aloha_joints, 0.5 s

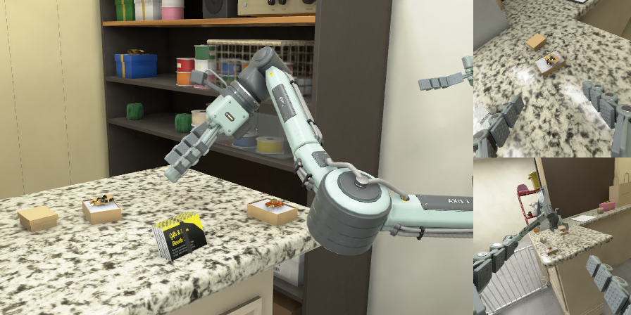R joints 63 22 -7 136 -97 80 46, 392 1 1143, 34 94 -7, 84 -34 -42, 116. L joints 98 63 -71 93 47 -106 -112, 619 518 991, 41 59 -70, 82 -58 -2, 100. Torso joints 221. Camera -69 1002 1218, 71 -66 -24, -68 -73 1
[1.714, 1.099, -1.239, 1.626, 0.826, -1.854, -1.953, 0.87, 1.094, 0.379, -0.121, 2.378, -1.700, 1.399, 0.808, 1.00, 0.221]

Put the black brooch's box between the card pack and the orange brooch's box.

[1.702, 0.881, -1.325, 1.213, 0.585, -1.828, -1.827, 0.87, 1.094, 0.378, -0.120, 2.378, -1.698, 1.399, 0.806, 1.00, 0.221]
